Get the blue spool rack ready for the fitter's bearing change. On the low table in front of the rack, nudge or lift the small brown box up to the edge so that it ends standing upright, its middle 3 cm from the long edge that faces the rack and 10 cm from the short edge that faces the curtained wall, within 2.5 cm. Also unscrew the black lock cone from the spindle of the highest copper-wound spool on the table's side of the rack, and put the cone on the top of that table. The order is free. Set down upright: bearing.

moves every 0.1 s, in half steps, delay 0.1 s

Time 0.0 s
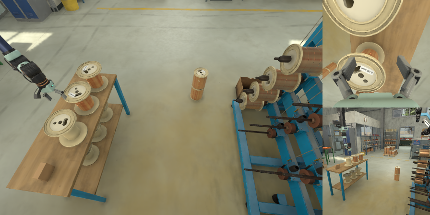C556 R325700410511599489401511499096e263669461

hold
B500501500
B501504501
B501509503
B501514504
B502519505
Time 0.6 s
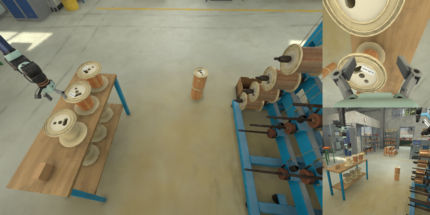C556 R327700409511599489401511499096e265669460

B503523506
B503527508
B503531509
B504536511
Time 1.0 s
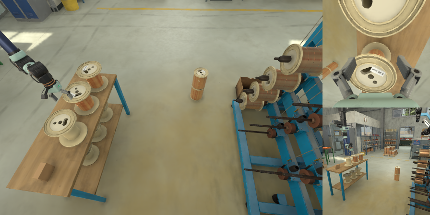C556 R337700409511599490401511497096e274669459

B504540511
B505544513
B505548514
B505551515
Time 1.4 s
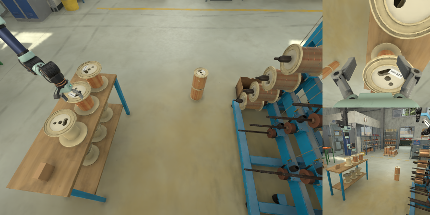C556 R356700409511599490401511494096e291669456

B505554515
B506558516
B506560517
B507564518
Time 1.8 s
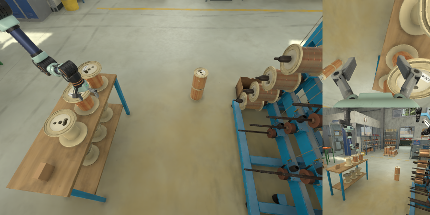C556 R382700409512599490401511489096e315669453

B507565519
B507568519
B506570520
B507573521
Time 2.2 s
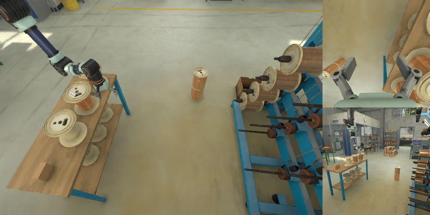C556 R413700411512599491402511484096e343669452

B507574521
B507574521
B507576522
B508577522
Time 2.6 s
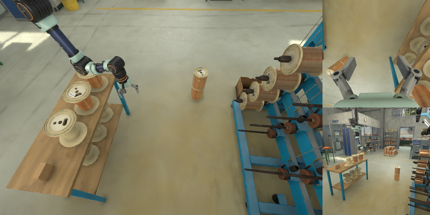C556 R447700415513599492403510478096e375669452

B508577522
B507577522
B507577522
B507576522
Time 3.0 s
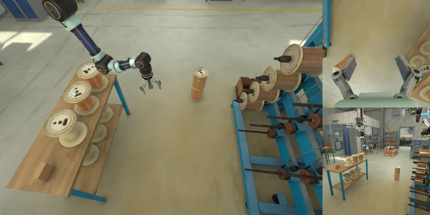C556 R484700422513599493405511471096e410669454

B508576522
B507574521
B507572520
B507572521
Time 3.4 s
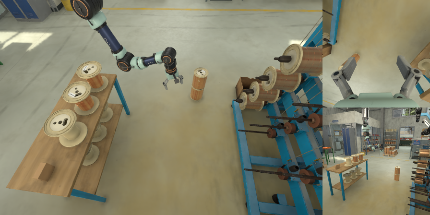C556 R518700431514599493407511465096e442669458

B507570520
B507568519
B507567519
B506563518
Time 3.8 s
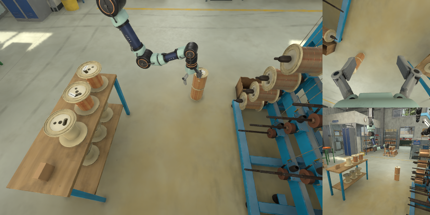C556 R550700441514599494409510460096e473669464

B506560517
B506558517
B506555516
B505551515
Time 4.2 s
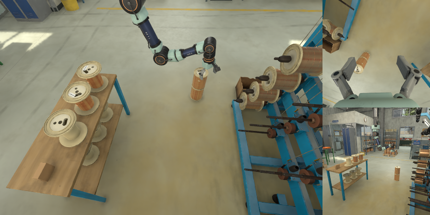C556 R577700452514599495411511455096e499669470

B504546513
B504544512
B504540511
B504536510
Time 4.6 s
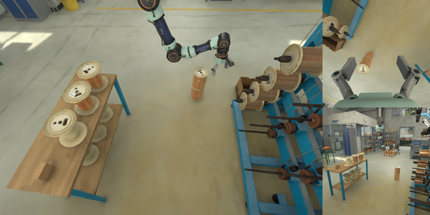C556 R599700461514599496413511452096e519669476

B504531509
B503527508
B502522506
B502517505
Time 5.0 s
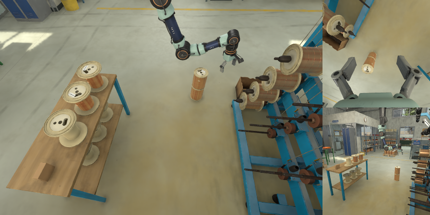C556 R613700468515599496414511449096e533669481

B502513504
B501509503
hold
hold
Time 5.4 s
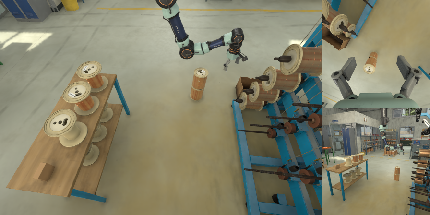C556 R619700471515599496415511448096e539669483

hold
R500502500
R500510500e500510500
R500526500e500526500
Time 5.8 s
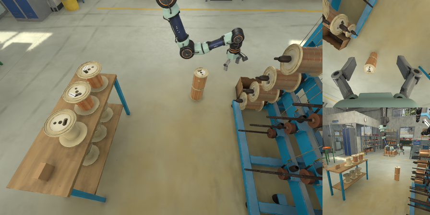C556 R619700471515599496415511448096e539669483

R500540500e500538500
R500550500e498544500
R500552500e496544501
R500546500e498542500
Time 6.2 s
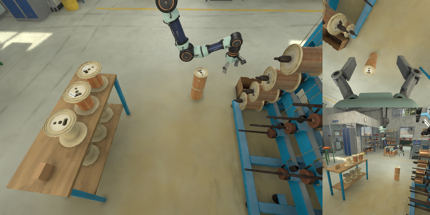C556 R619708471515599496415511448096e538676483

R500540500e500542500
R500538500e500542500
R500540500e500542500
R500542500e500542500
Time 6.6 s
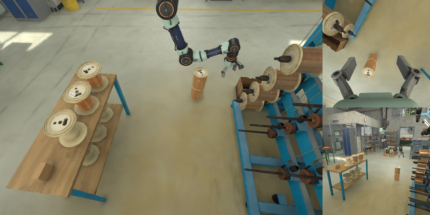C556 R619718471515599496415511448096e538685483

R500540500e502542500
R500530500e504542499
R500514500e504526499
hold
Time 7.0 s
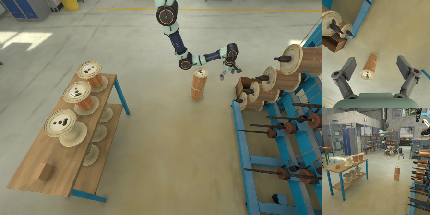C556 R618726471515599496415511448096e539694483

hold
hold
hold
R506500499502510498500
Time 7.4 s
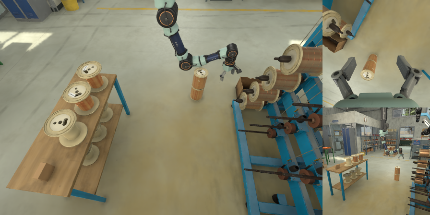C556 R619726471515599496415511448096e539695483

R514500500505524493500
R526498497509544484500
R536496496513562480500
R546494494518578475500
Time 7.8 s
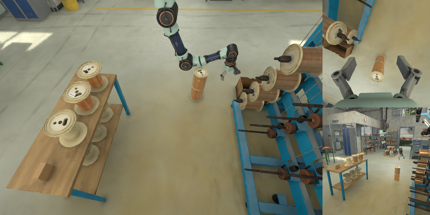C556 R622726471521598497407519470096e539695483

R554490495523588470500
R554488495529592467500
R552488495535592465500
R550484495539588467500
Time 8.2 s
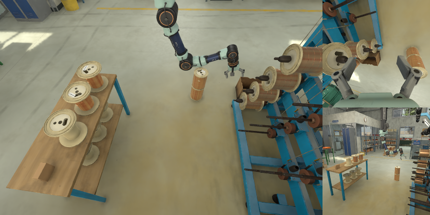C556 R632724470537593495411537527096e539695483

R550482493543586466500
R550478493547584465500
R548476496551582465500
R546474496555576464500
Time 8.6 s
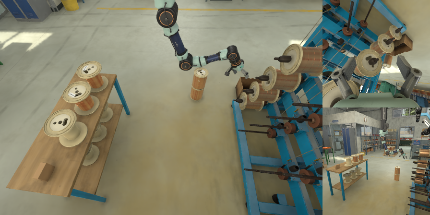C556 R644720468556582493464533587096e539695483

R546472496560576463500
R542470495563572465500
R540468497565568464500
R536466498569564464500
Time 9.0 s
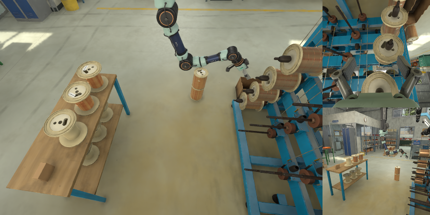C556 R653713467571569491520492598096e539695483

R536464498574562461500
R532462496577556462500
R530460497579552462500
R528458497583550461500
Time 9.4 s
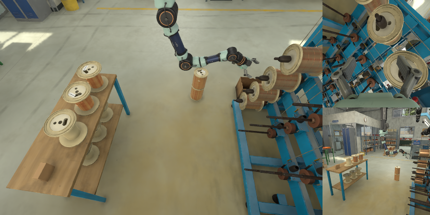C556 R661705467584553490547437561096e539695483

R526460499583544463500
R524460500585538463500
R522456500586536460500
R518454501591530462500
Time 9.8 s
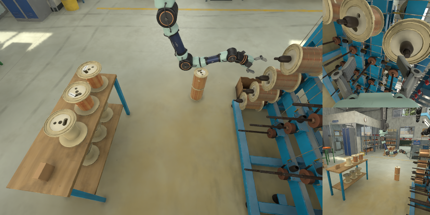C556 R666697466593535489535406497096e539695483

R514454502591524462500
R512454500593522461500
R510456500591516462500
R509458503583510465500
